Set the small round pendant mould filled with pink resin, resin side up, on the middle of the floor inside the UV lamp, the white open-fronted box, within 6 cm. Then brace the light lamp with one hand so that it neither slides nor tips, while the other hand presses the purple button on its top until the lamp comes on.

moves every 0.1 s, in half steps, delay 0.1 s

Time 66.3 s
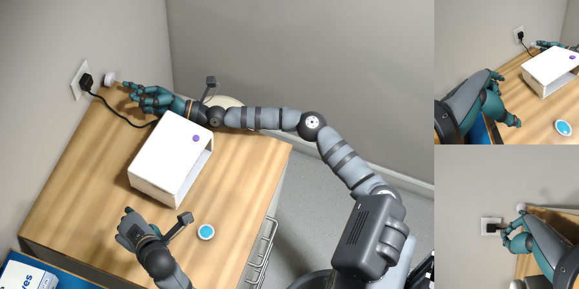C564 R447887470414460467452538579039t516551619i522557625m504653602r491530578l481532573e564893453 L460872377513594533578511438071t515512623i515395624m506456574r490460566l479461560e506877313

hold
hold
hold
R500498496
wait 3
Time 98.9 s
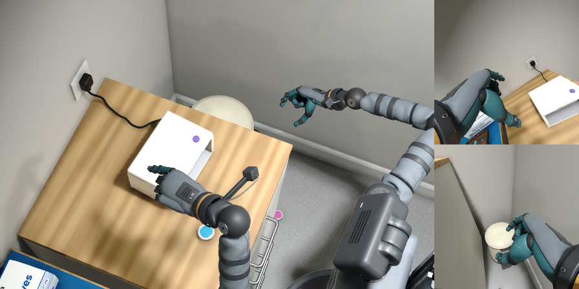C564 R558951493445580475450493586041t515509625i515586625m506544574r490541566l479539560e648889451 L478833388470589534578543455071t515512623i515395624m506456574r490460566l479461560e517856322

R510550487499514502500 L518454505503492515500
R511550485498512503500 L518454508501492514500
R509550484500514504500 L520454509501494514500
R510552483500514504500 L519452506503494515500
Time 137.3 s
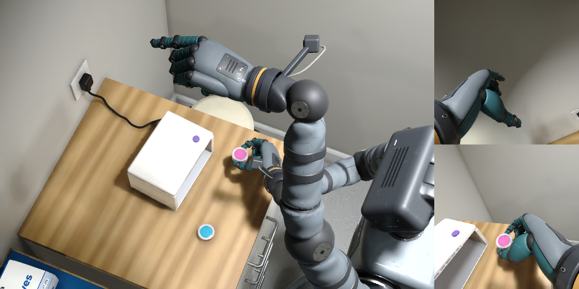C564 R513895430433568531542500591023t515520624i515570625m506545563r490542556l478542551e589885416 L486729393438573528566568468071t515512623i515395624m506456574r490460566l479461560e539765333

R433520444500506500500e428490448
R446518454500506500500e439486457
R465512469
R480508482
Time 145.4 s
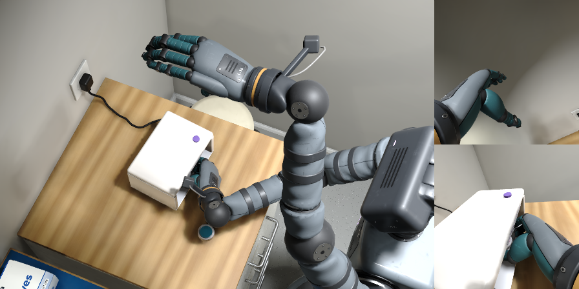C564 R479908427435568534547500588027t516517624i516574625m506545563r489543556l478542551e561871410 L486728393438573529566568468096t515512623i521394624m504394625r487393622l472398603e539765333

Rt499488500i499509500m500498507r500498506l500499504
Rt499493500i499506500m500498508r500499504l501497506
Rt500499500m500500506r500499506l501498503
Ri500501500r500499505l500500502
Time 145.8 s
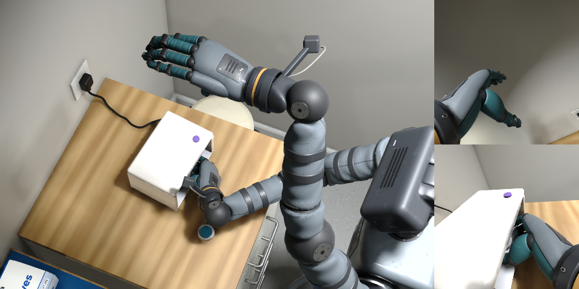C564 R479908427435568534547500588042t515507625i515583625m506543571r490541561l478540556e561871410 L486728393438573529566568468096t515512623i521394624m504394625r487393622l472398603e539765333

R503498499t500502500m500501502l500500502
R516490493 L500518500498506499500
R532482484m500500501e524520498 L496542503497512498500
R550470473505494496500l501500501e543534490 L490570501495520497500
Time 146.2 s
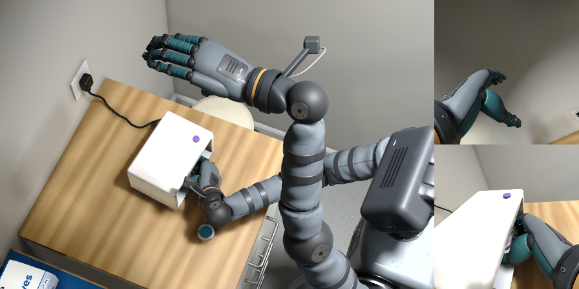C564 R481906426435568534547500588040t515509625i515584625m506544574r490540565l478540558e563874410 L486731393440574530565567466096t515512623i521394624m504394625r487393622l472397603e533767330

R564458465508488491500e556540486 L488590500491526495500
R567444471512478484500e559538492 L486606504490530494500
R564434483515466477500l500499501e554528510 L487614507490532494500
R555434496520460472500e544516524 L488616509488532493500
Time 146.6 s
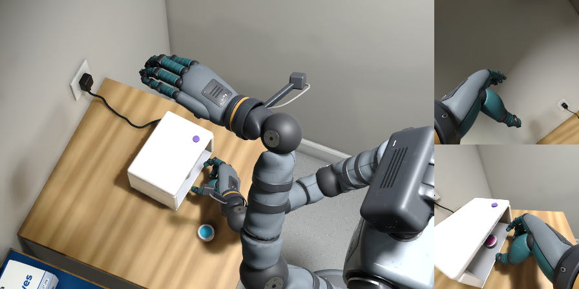C564 R495896419437572530534491594040t515509625i515584625m506544574r490540566l479540559e576882410 L483752394449578536559563449096t515512623i521394624m504394625r487393622l472397603e515782319

R543436506521458471500e530506533 L487618511488530493500
R532440513521458471500e521500532 L485618510490530494500
R526444515521458471500e511494538 L486618508490530494500
R519448515521458471500e506492533 L486616508490528494500
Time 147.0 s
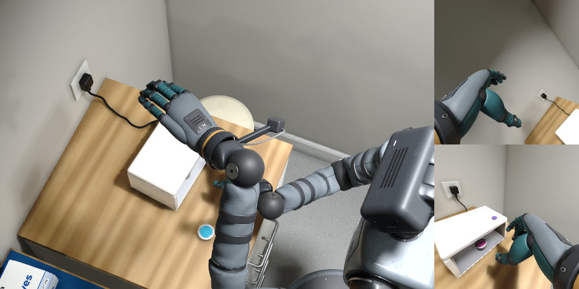C564 R504883420446581522499473596040t515509625i515584625m506544574r490540566l478539560e582882417 L479779396461583540548555431096t515512623i521394624m504394625r487393622l472397603e506801311

R511452518521458471500e501492523 L486616508490528494500
R500458521521458471500e496496511 L488618509490526494500
R490466522521458471500e489494508 L488618509491524495500
R477478524520458472500e486490508 L486618508491522495500
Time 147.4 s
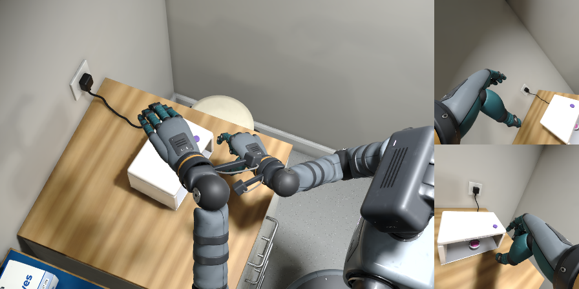C564 R505873425459589520461463584040t515509625i515584625m506544574r490540566l478539560e581881421 L476806398473588540534547419096t515512623i521394624m504394625r487393622l472397603e503818306

R466490527520460472500e483486514 L487618511493522496500
R463514530517466478500e491492509 L487618511493520496500
R465538529513474482500e504500505 L488618509493518496500
R478542520508484491500e510504503 L490618510493518496500
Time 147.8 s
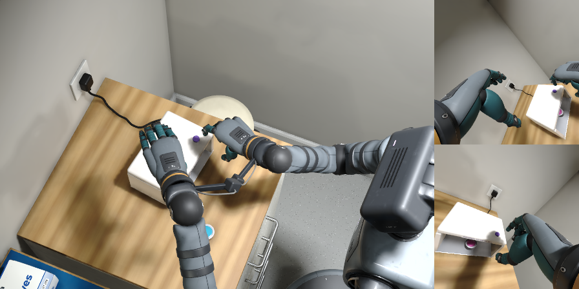C564 R498874431470593522433463564040t515509625i515584625m506544574r490540566l478539560e579879423 L473833401483591539522542412096t515512623i521394624m504394625r487393622l472397603e504831305

R490532510504494497500e510504503 L490618510495516497500
R498520503 L490616510495516497500
R500508500 L490616510494516499500
L492610514494514499500
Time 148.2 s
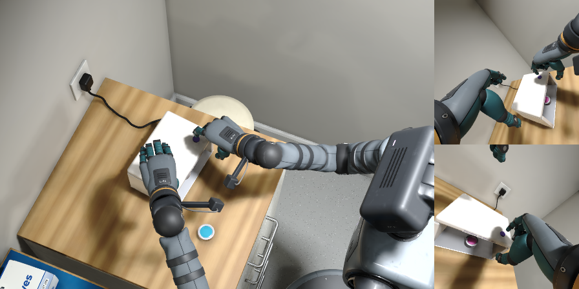C564 R495880433472593523429464560040t515509625i515584625m506544574r490540566l478539560e581880423 L470859403490593536511537408096t515512623i521394624m504394625r487393622l472397603e506843308

L494600515497512498500
R503500499 L497584517
L500568516499502502500
L502550513
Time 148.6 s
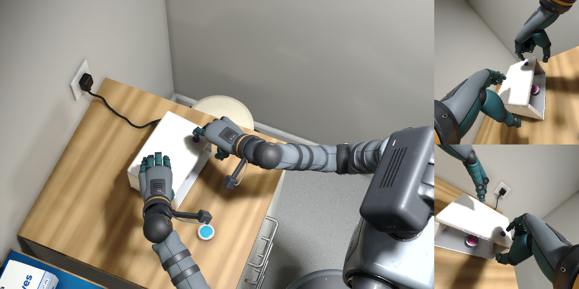C564 R495880433472593523429464560040t515509625i515584625m506544574r490540566l478539560e581880423 L469880407494594535505535407096t515512623i521394624m504394625r487393622l472397603e509851314

L502536505
L502526501
L503518499
L503512499
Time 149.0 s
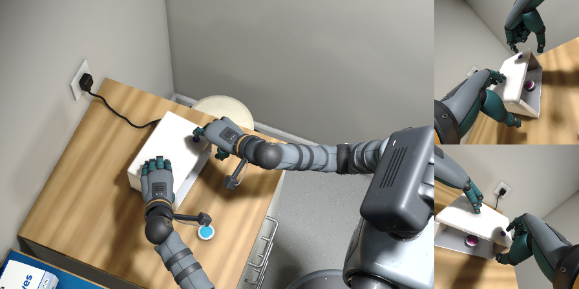C564 R495880433472593523429464560040t515509625i515584625m506544574r490540566l478539560e581880423 L469888408494593535505535407096t515512623i521394624m504393625r487393622l472397603e510853316

hold
Li500501501m500503501
hold
Li499502501
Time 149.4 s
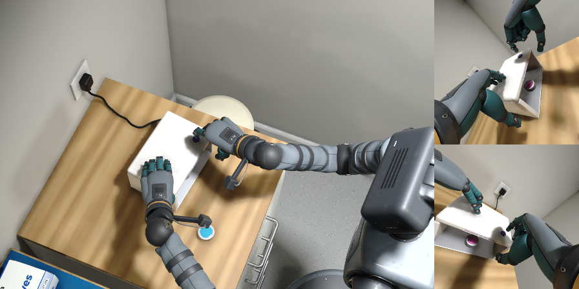C564 R495880433472593523429464560040t515509625i515584625m506544574r490540566l478539560e581880423 L469888408493593536505537407096t515512623i521393624m504392625r487393622l472397603e511854316

Lm499504501
hold
Li500502500
Li500502501m499504502
hold
Lm500505502
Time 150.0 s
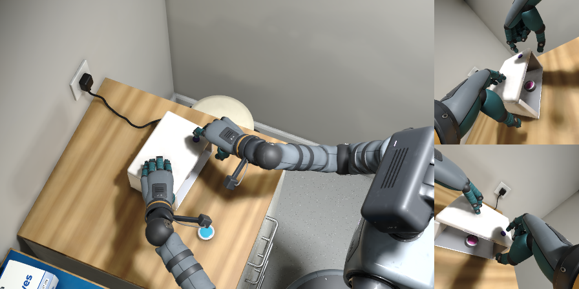C564 R495880433472593523429464560040t515509625i515584625m506544574r490540566l478539560e581880423 L469888408493593537505537407096t515512623i521394624m504392625r487393622l472397603e511854316

L504508497m500505501
R502500501 Li500502501
Lm500505501
hold
Lm500505501
hold
Lm500506501
hold
hold
Li501501500
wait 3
Li500499500
hold
Lm501506501
Li501499500
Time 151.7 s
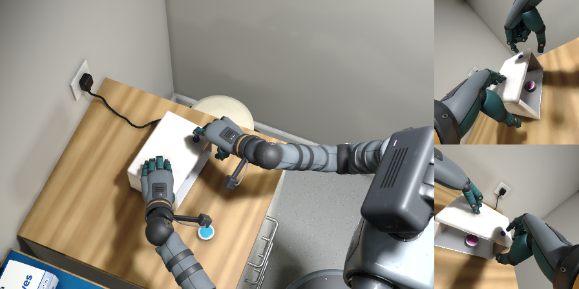C564 R495880433472593523429464560040t515509625i515584625m506544574r490540566l478539560e581880423 L469888408493593537505537407096t515512623i522394624m504393625r487393622l472397603e511854316

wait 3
Li500501500m500507501
hold
hold
Li499501500m500508501
hold
Li499502500
hold
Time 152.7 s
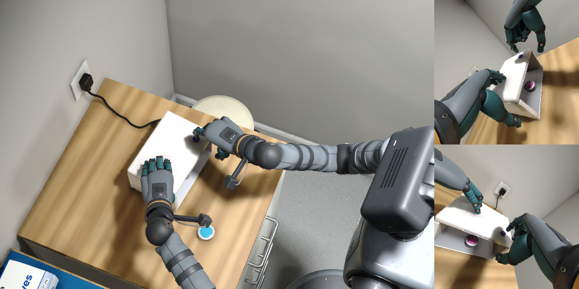C564 R495880433472593523429464560040t515509625i515584625m506544574r490540566l478539560e581880423 L469888409493593537505537407096t515512623i520395623m504393625r487393622l472397603e511854316

Li500503501m501508502
Li500504502
Li500506502
Li500508502
Li500509502
hold
Li500509502
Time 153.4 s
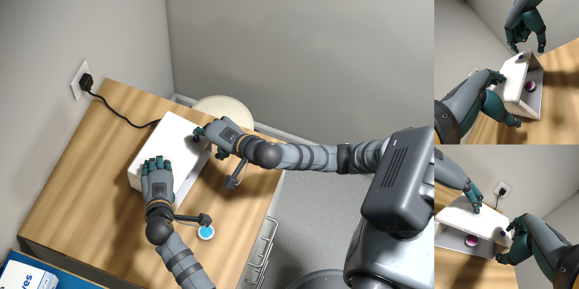C564 R495881433472593523429464560040t515509625i515584625m506544574r490540566l478539560e581880423 L469888409493593537505537407096t515512623i521399625m504395626r487393622l472397603e511854316

Li500510502
Li500511503
Lm500506501
hold
Lm500504500
Li501509502
Lm500503500
Lm500502501
hold
Lm500501500
hold
R501502498 Lm501500500
R503514499 Lm500499500
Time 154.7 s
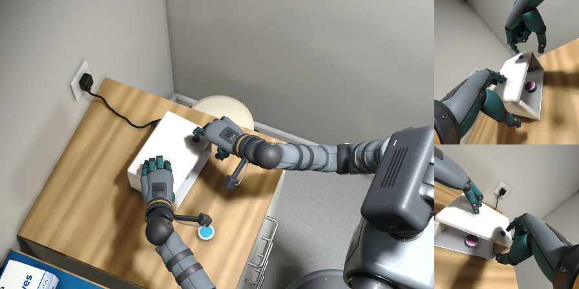C564 R495881433472593523429464560040t515509625i515584625m506544574r490540566l478539560e581880423 L469888409493593537505537407096t515512623i521399626m504396626r487393622l472397603e511854316

R504524500
R504522500
R503518499 Li500510502
R501516498 Lm500499500
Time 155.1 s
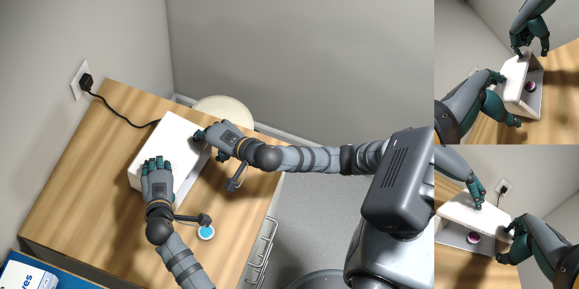C564 R495885433472593523429463560041t515509625i515585625m506544574r490540566l478539560e584881423 L469888409493593537505537407096t515512623i521399625m504395626r487393622l472397603e511854316

R501516498
Lm500499500
hold
hold
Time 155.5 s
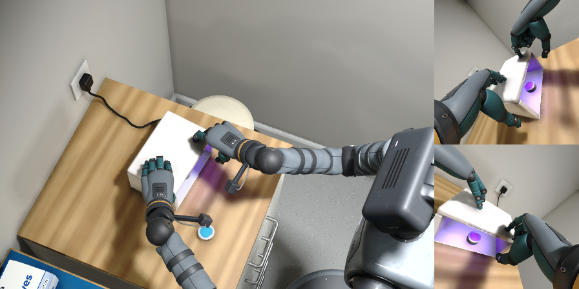C564 R495886433470592524430462560041t515509625i514586625m506544574r490540566l478539560e585881423 L469888409493593537505537407096t515512623i521398625m504394625r487393622l472397603e511854317

R502512501i501497501
hold
Ri501496501
hold
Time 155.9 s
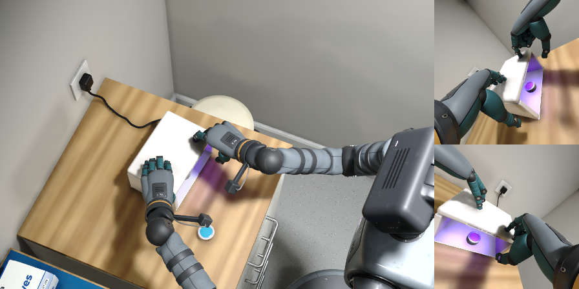C564 R495886433470592524430462560041t515509625i515586626m506544574r490540566l478539560e585882423 L469888409493593537505537407096t515512623i521398625m504394625r487393622l472397603e511854317

Ri501496500
Lm499499499
Ri501495500
Li501511502
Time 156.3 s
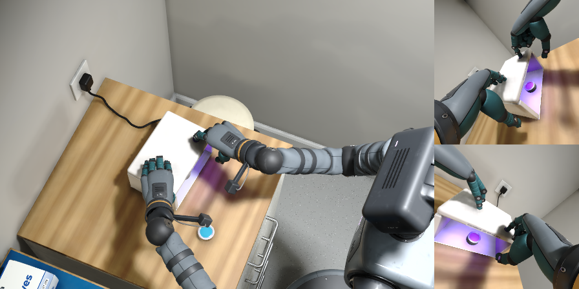C564 R495886433470592524430461560041t515509625i515586625m506544574r490540566l478539560e585882423 L469888409493593537505537407096t515512623i521398625m503393625r487393622l472397603e511854317

Lm500500501
Ri501495500
hold
Ri501494500
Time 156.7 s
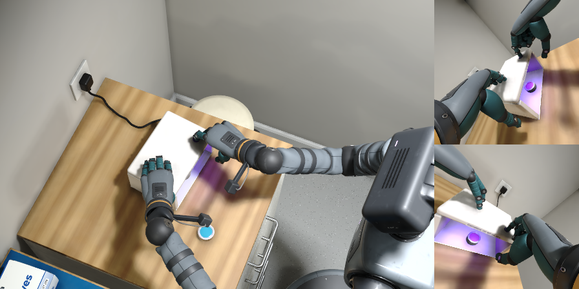C564 R495886433470592524430461560041t515509625i515585625m506544574r490540566l478539560e585882423 L469888409493593537505537407096t515512623i521398625m503393626r487393622l472397603e511854317

R503504499
R503488499
R503470499 L503502495
R505458498 L504486493e492482498
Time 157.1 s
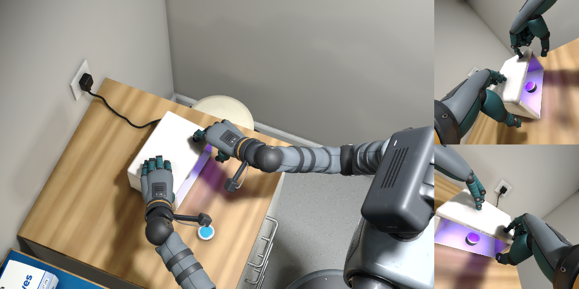C564 R495883433472593524429463560038t515509625i516581625m506544574r490540566l478539560e583881423 L469887409493593536505537407096t515512623i521399625m503393626r487393622l472397603e511853317

R517448498i500502500 L505470491
R533442498i499504500 L508456491
R541444500e486498497 L512446484i500492499
R540450502e486502488 L518440471i500487497
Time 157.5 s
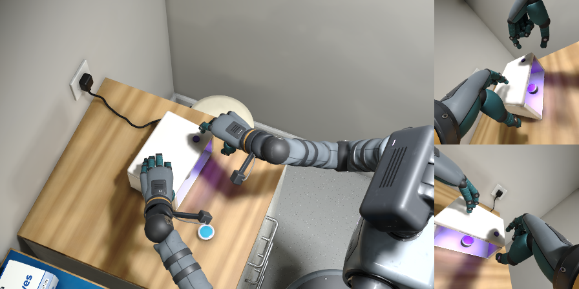C564 R501871434472593523429463560040t515509625i515583625m506544574r490540566l478539560e580879424 L470879407493594535505535406096t515512623i522406627m503393626r487393622l472397603e508849313

R532462500i500501500e488500489 L522444464i499488497
R523474499e492496493 L523452463
R514486499e495498497 L519462470
L514474480
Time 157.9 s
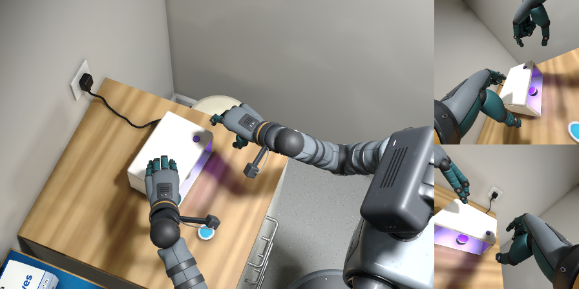C564 R506865434472593523429464560040t515509625i515584625m506544574r490540566l478539560e579879422 L474868399493594535505535406096t515512623i521394624m503393626r487393622l472397603e508846304

L509486489
R502500501
hold
L503500499
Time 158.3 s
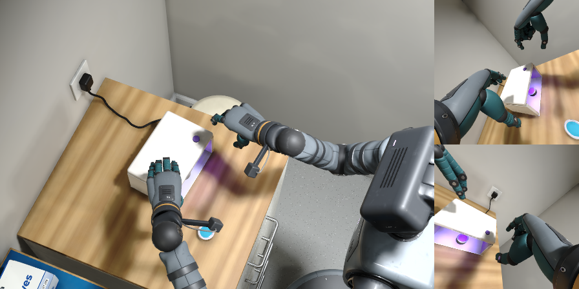C564 R506865434472593523429464560040t515509625i515584625m506544574r490540566l478539560e579879422 L475867398494594535505535406096t515512623i521394624m503393626r487393622l472397603e508845302

hold
hold
hold
L503500502
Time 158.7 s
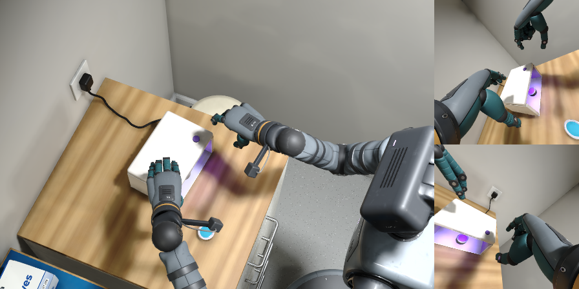C564 R506865434472593523429464560040t515509625i515584625m506544574r490540566l478539560e579879422 L475867398494594535505535406096t515512623i521394624m503393626r487393622l472397603e508845302

hold
hold
hold
hold
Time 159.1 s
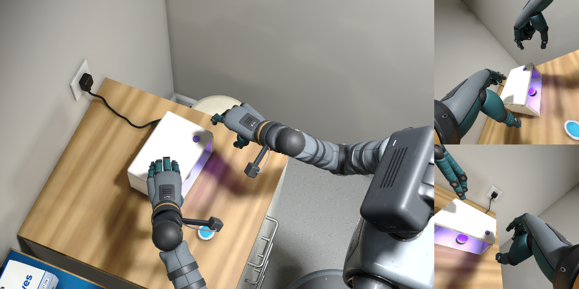C564 R506865434472593523429464560040t515509625i515584625m506544574r490540566l478539560e579879422 L475867398494594535505535406096t515512623i521394624m503393626r487393622l472397603e508845302

hold
hold
hold
hold
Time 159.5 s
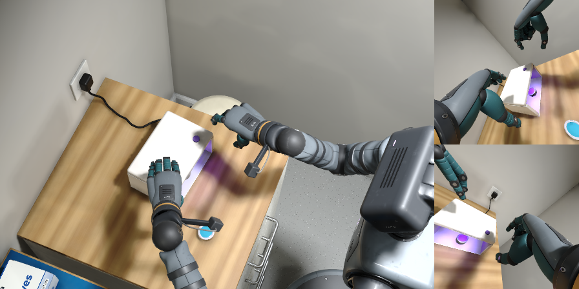C564 R506865434472593523429464560040t515509625i515584625m506544574r490540566l478539560e579879422 L475867398494594535505535406096t515512623i521394624m503393626r487393622l472397603e508845302

hold
hold
hold
hold
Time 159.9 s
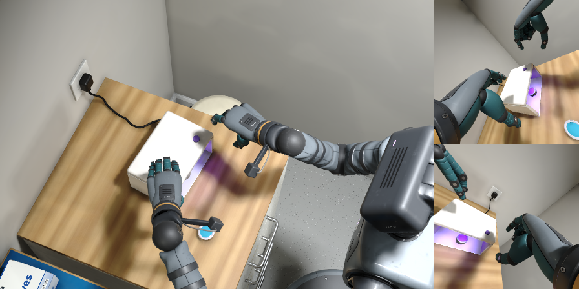C564 R506865434472593523429464560040t515509625i515584625m506544574r490540566l478539560e579879422 L475867398494594535505535406096t515512623i521394624m503393626r487393622l472397603e508845302

hold
hold
hold
hold
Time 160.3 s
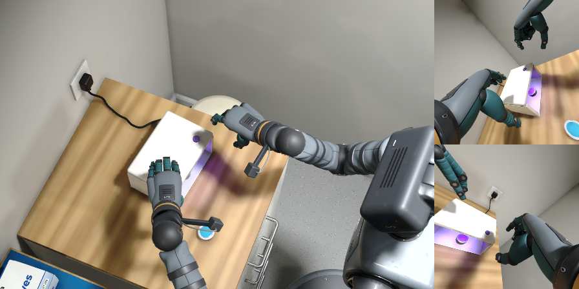C564 R506865434472593523429464560040t515509625i515584625m506544574r490540566l478539560e579879422 L475867398494594535505535406096t515512623i521394624m503393626r487393622l472397603e508845302

hold
hold
hold
hold
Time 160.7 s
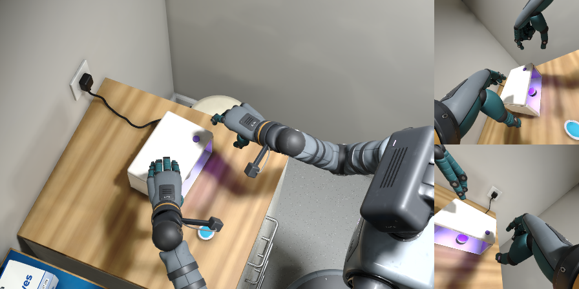C564 R506865434472593523429464560040t515509625i515584625m506544574r490540566l478539560e579879422 L475867398494594535505535406096t515512623i521394624m503393626r487393622l472397603e508845302

hold
hold
hold
hold
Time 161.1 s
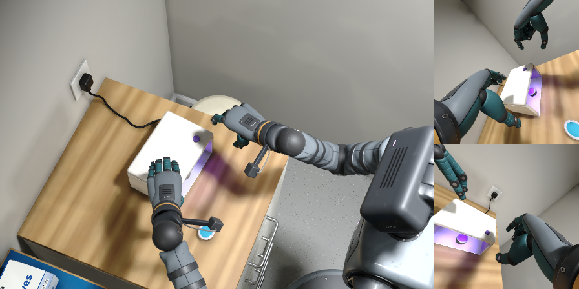C564 R506865434472593523429464560040t515509625i515584625m506544574r490540566l478539560e579879422 L475867398494594535505535406096t515512623i521394624m503393626r487393622l472397603e508845302

hold
hold
hold
hold
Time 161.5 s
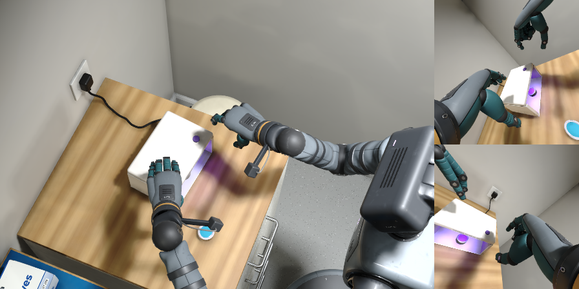C564 R506865434472593523429464560040t515509625i515584625m506544574r490540566l478539560e579879422 L475867398494594535505535406096t515512623i521394624m503393626r487393622l472397603e508845302

hold
hold
hold
hold
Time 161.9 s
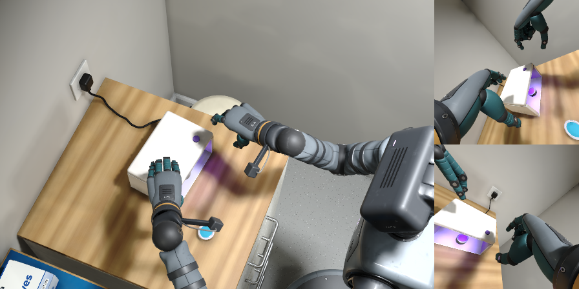C564 R506865434472593523429464560040t515509625i515584625m506544574r490540566l478539560e579879422 L475867398494594535505535406096t515512623i521394624m503393626r487393622l472397603e508845302

done
